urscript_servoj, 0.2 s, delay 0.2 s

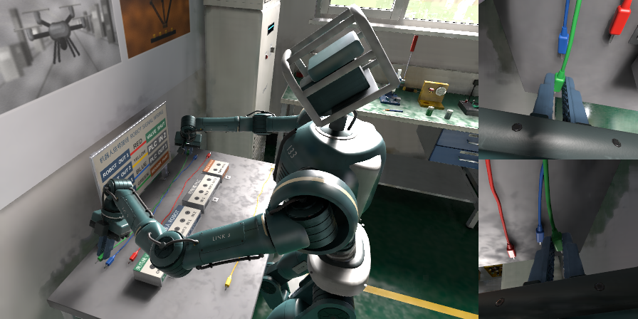R joints 61 34 -60 61 -143 84 -84, 623 -383 862, 24 -39 -89, 94 31 12, 12. L joints 64 19 -65 59 37 -97 115, 609 236 867, 15 40 -90, -98 17 -8, 12. Torso joints 410. Base. Camera 74 714 1624, 22 -81 -55, -95 -29 5
servoj([1.0629, 0.5991, -1.0488, 1.0577, -2.4981, 1.4619, -1.4743]) # right
rq_move(227) # right
servoj([1.1239, 0.3276, -1.1426, 1.0376, 0.6431, -1.6901, 2.0064]) # left
rq_move(227) # left
set_torso([0.410])
set_base([0.000, 0.000, 0.0000])

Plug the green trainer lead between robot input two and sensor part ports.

servoj([1.0600, 0.6270, -1.0064, 1.0920, -2.4392, 1.4795, -1.4651]) # right
rq_move(255) # right
servoj([1.1155, 0.3503, -1.0955, 1.0946, 0.6767, -1.7055, 2.0404]) # left
rq_move(254) # left
set_base([0.000, 0.000, 0.0001])
